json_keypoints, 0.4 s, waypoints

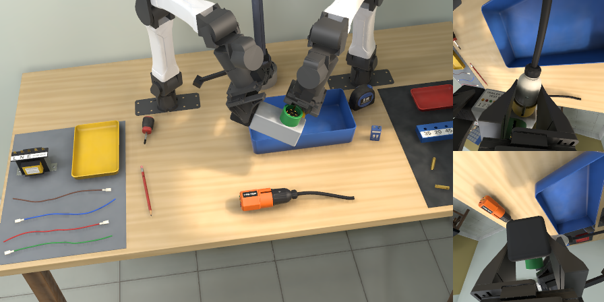R 330 -87 196, 21 41 -89, -93 37 -5, 57. L 305 51 162, 6 -38 -92, 44 84 -32, 41. Camera 1383 -205 1250, -66 4 -75, 12 99 -6
{"right": {"points": [305.4, -136.7, 302.4, 366.2, -101.2, 197.9, 294.7, -73.0, 194.2]}, "left": {"points": [297.3, 96.6, 272.1, 318.3, 76.1, 151.8, 291.4, 24.9, 171.3]}}

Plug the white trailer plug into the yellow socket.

{"right": {"points": [302.9, -135.6, 306.7, 356.2, -102.4, 199.3, 298.1, -71.4, 200.2]}, "left": {"points": [308.8, 103.8, 275.2, 331.0, 73.1, 158.5, 303.8, 33.4, 174.8]}}
